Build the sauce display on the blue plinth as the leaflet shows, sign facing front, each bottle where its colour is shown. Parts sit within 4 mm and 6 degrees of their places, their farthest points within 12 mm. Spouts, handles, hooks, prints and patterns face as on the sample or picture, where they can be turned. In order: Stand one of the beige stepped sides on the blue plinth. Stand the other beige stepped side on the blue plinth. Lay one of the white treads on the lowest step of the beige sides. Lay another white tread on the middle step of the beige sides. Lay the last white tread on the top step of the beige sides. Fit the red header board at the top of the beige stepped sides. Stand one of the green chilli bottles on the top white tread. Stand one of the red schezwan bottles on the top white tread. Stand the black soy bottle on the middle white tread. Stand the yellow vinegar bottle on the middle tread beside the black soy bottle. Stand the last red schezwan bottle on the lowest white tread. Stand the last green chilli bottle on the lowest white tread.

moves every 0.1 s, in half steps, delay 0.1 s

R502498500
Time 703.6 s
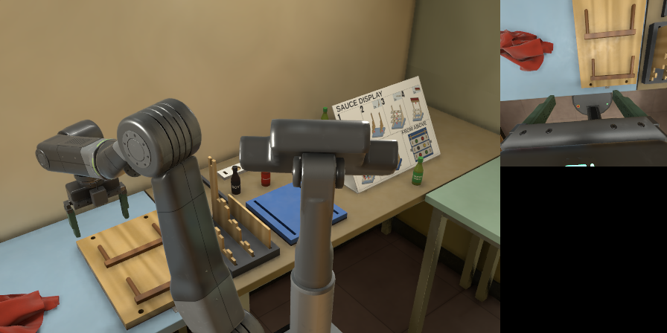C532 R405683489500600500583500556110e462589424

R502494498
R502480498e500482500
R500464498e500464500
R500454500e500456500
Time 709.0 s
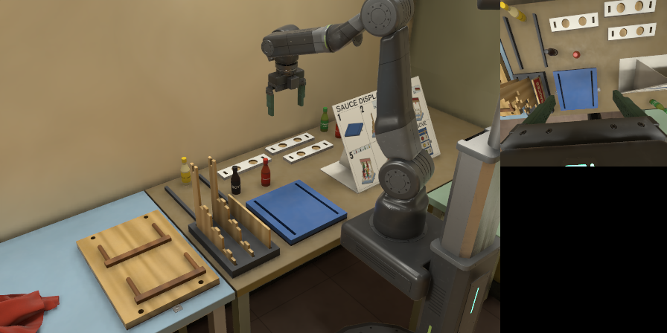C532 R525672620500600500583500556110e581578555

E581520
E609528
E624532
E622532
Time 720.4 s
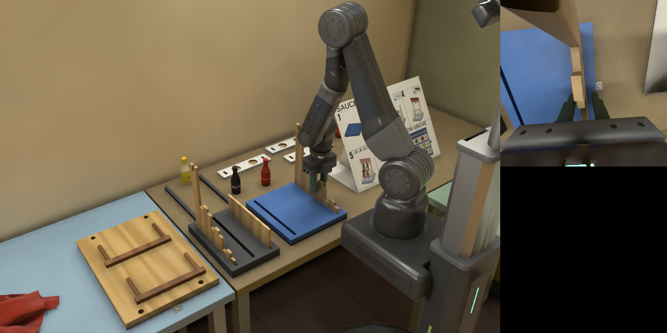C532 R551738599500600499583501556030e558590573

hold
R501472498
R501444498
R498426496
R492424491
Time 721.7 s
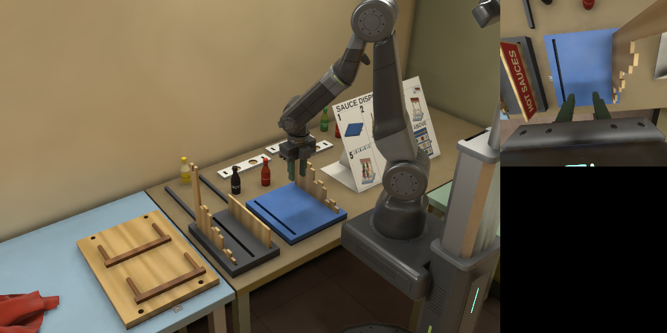C532 R529714582500600500583500556033e571580549

R416500432
R417500434499500502503
R417502434
R416502435
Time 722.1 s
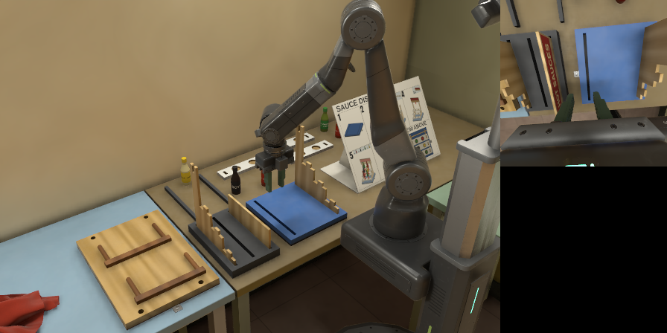C532 R511714567500600500583500556036e563582544

R415502437
R415504440
R412508443
R410514449
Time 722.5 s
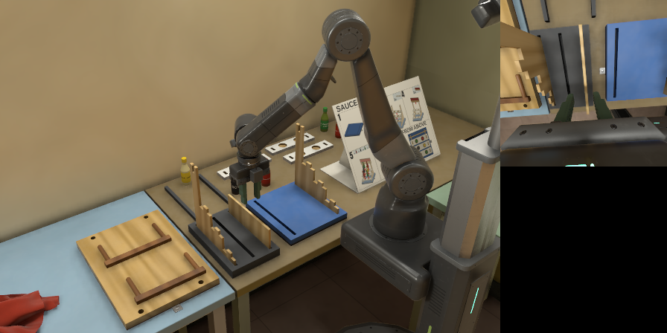C532 R490715551500600500583500556036e549589536

R412522455
R420528465
R441534477
R463534488
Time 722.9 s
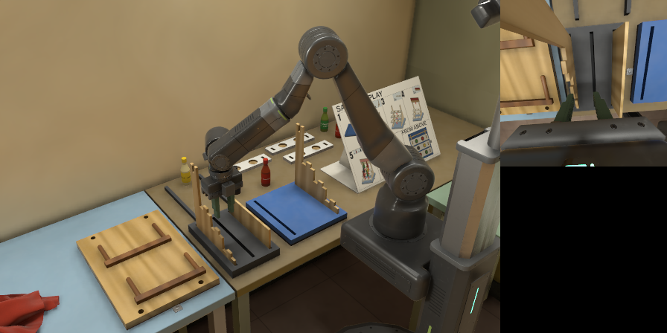C532 R471720542500600500583500556036e536598532

R484522497
R497506500
hold
hold
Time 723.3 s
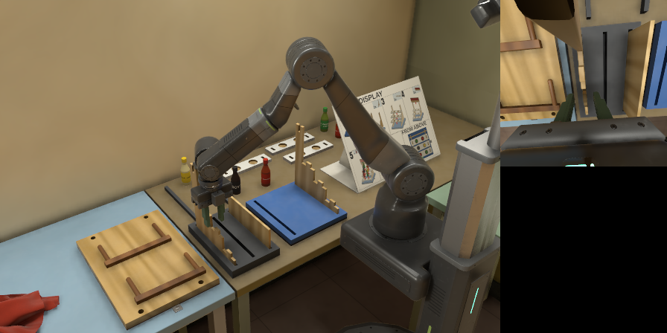C532 R467724541500600500583500556036e533600532

hold
hold
hold
R504498501
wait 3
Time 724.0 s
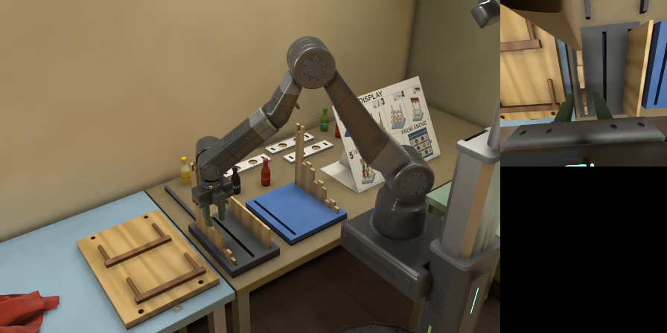C532 R468724541500600500583500556036e533600532

R502520501
R502540501
R500550500
R501548498500500500484
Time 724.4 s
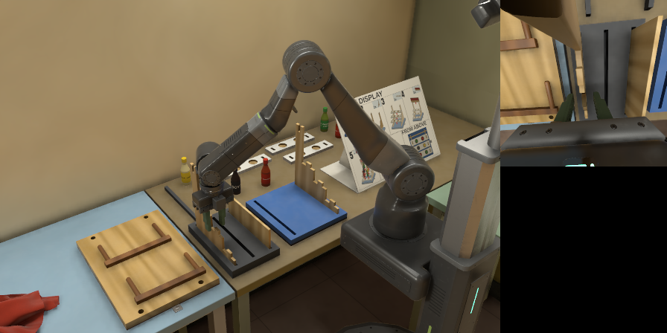C532 R468730542500600500583500556036e530602532

R503540500
R503530500
R503516500
hold
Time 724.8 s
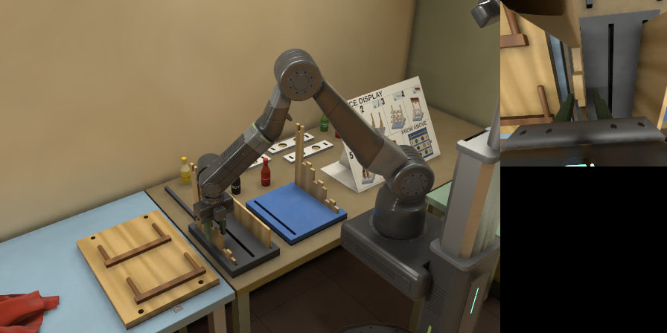C532 R468738541500600500583500556026e525607531

hold
R502498501500500500480
R502498501
hold
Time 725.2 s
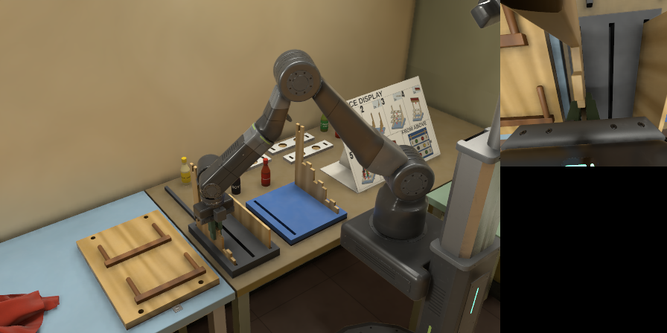C532 R468738541500600500583500556008e525607531

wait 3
R503470500
R503440500
R509416505
R515406510
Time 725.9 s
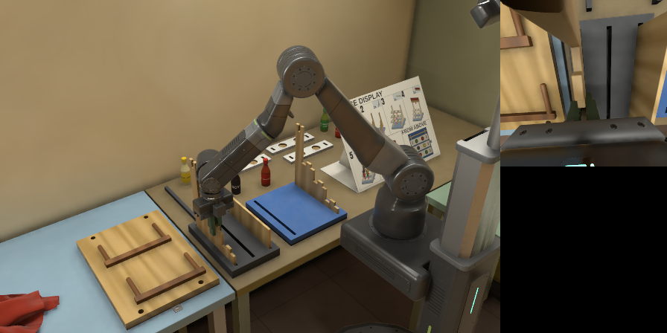C532 R468730542500600500583500556008e531601532

R527410517
R541424526
R556444539
R570460550
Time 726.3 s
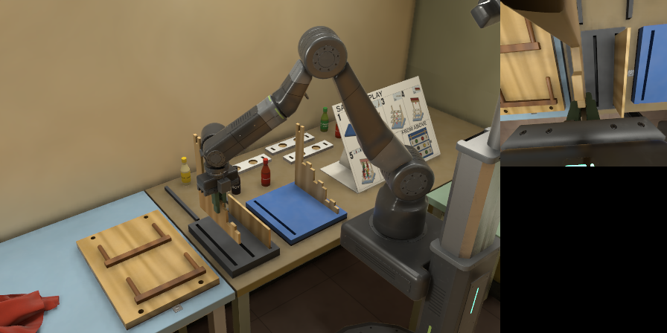C532 R473714545500600500583500556008e541593534

R579474558
R582486561498500499500
R582502561497500497500
R582516561498500496500
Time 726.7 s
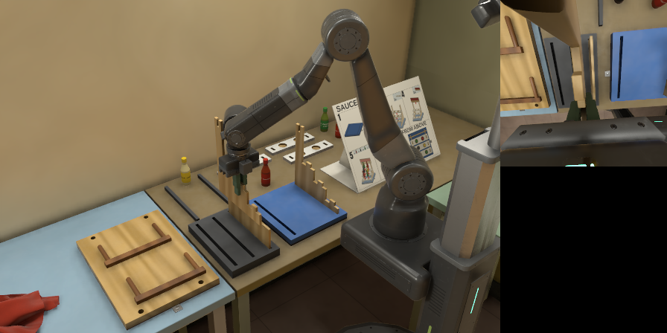C532 R489708557500600499583501556008e554586540

R578534557
R573550550498500499500
R565562541497500497500
R553568534
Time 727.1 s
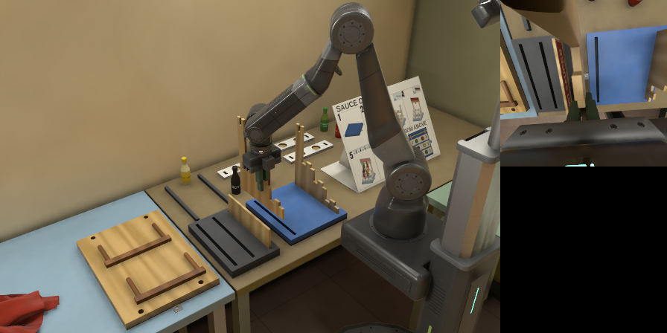C532 R506715569502600497583500556008e557585546

R532564524
R517550514498500499500
R509528505
hold
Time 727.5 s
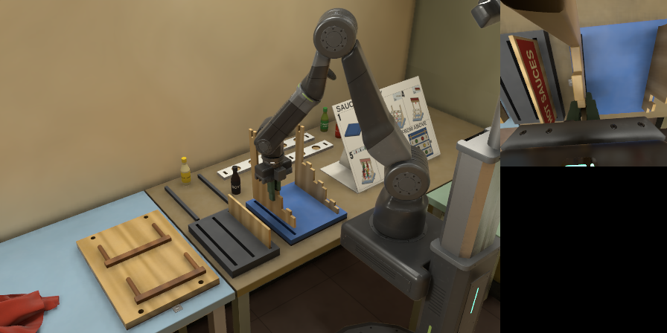C532 R513729575503600495583500556008e549589552

hold
R500496500502500501500
hold
hold
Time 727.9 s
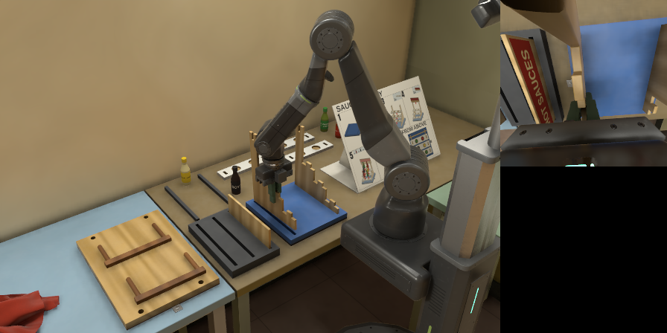C532 R514730575503600495583500556008e548590552

R503502500
R503508500
R503510500
R502510501
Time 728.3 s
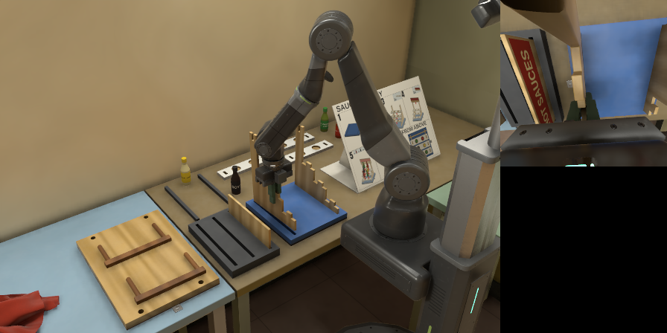C532 R514731575503600495583500556008e547591552

R500508503
R498508506
R499510504
R500512503
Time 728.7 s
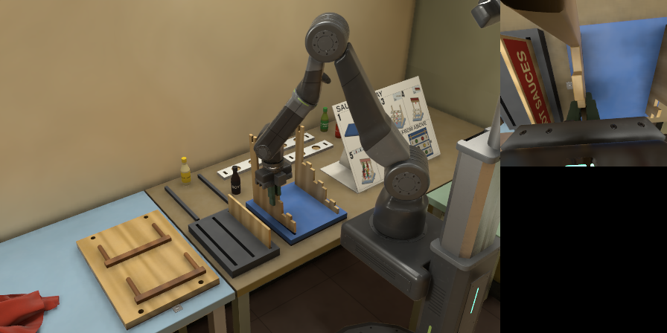C532 R513733575503600495583500556008e545592553

R502512501503500503500
R501512498505500504500
R503512497506500505500
R504510495506498505500
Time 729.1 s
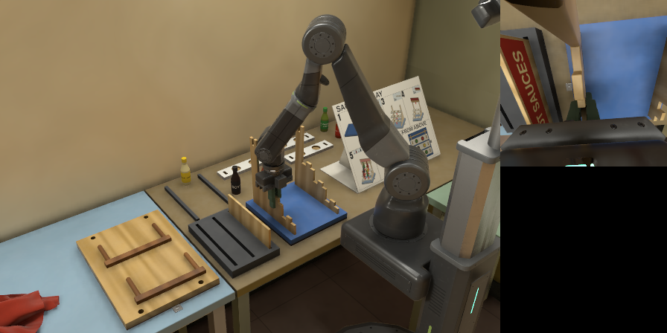C532 R513736575502600496583500556008e543593553

R504510495
R504508498502500501500
R503506500
hold
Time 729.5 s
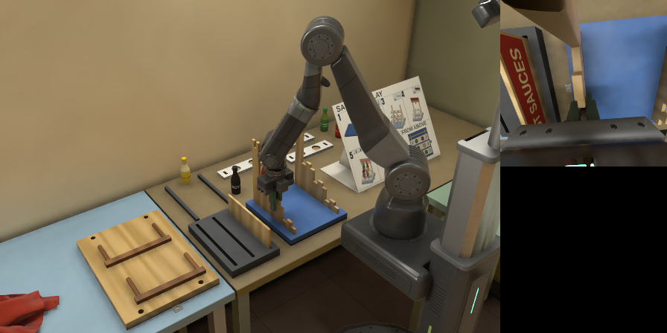C532 R514737574500600500583500556008e542594552

hold
R503502500498500499522
R503500500
R503500500500500500500
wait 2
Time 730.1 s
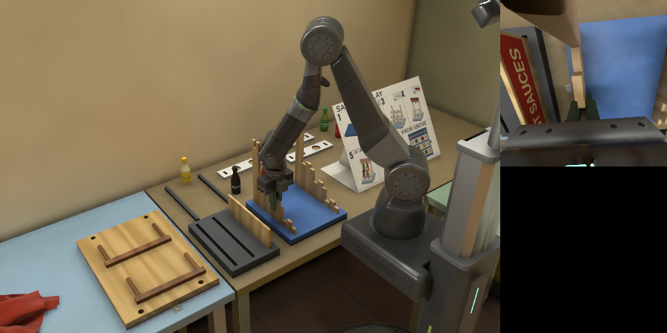C532 R514737574500600500583500556016e542594552

hold
hold
hold
R503470500
R502440501500498500500
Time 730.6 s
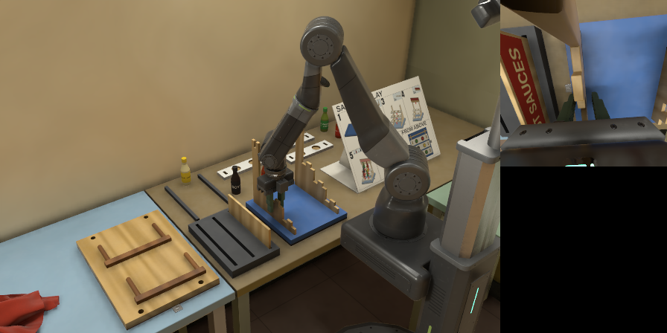C532 R514737574500600500583500556030e542594552

R503416503500490500500
R506404508500480500500
R511400522500472500500
R515406538500468500504
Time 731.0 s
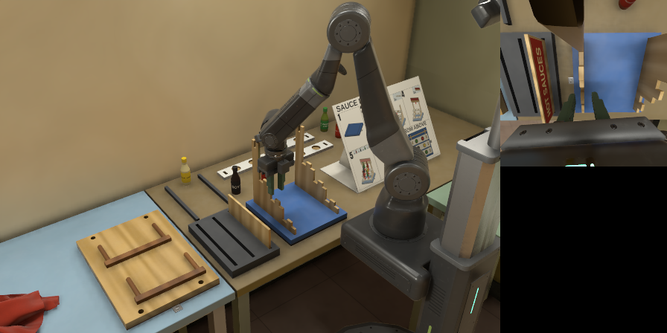C532 R515716576500600500574500567030e562583548

R522420558500466500500
R525436576500466500510
R527454590500466500500
R523470597501466498513
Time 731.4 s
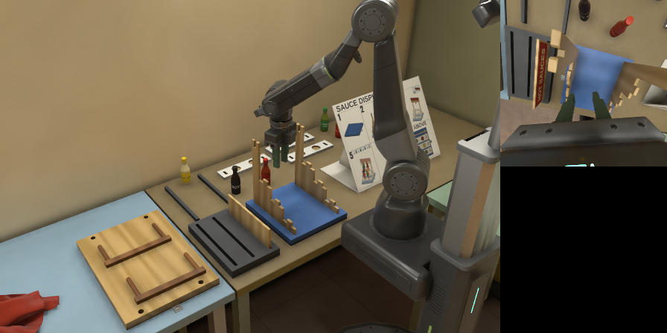C532 R519702589500600499558501582040e572579550

R518482603501466498500
R513490607501466498506
R510500607500466500500
R505506606500466500506
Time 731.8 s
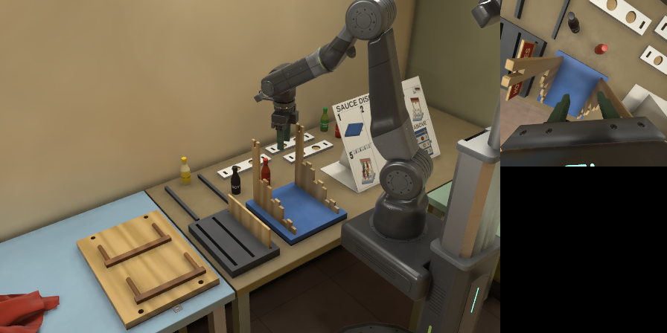C532 R523699615500600499532501595052e570582561

R505512606503464500500
R507518604503464500506
R512526601502466501500
R517532598502466501505
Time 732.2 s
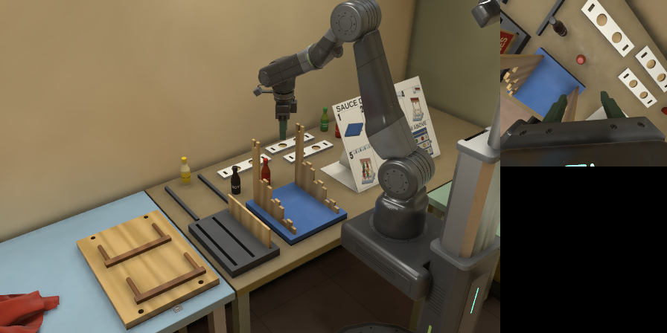C532 R524703638500600499506501600064e564588576

R526538594503466500500
R531544591501466498500
R536550585500466500500
R541554579502464501500
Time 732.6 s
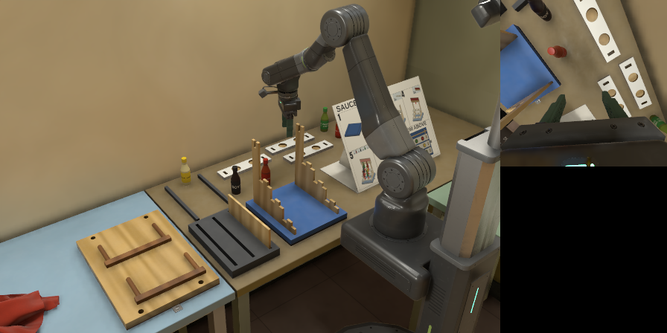C532 R529711656501600499483501599069e562595587

R547556575502464501500
R549558572502466501500
R552560569503466500500
R553562565503468500500
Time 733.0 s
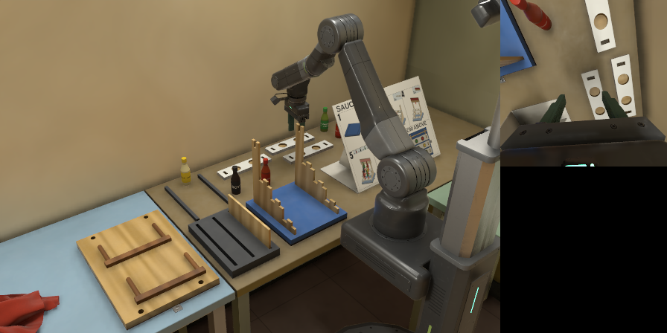C532 R541725674500600500455500589069e562608606

R553564562500474500500
R550562555500484500500
R539556540
R526544525503498500500
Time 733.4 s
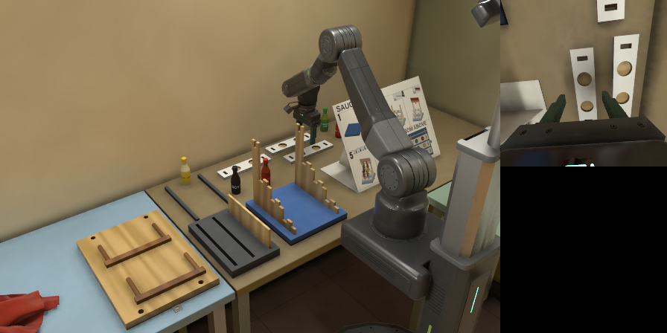C532 R550738685500600499444501583069e564617616

R514524512
hold
hold
hold
hold
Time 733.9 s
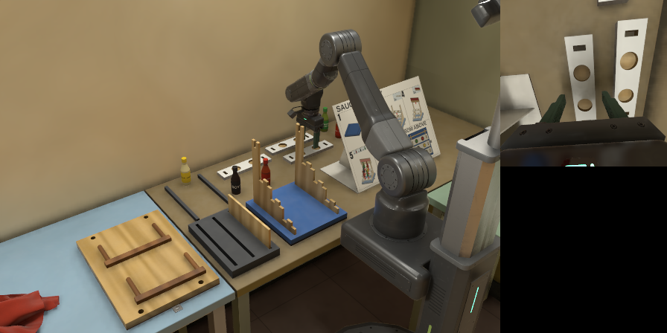C532 R553742688500600500443500582069e565621620

hold
R500498497
R498498496
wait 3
R500524497
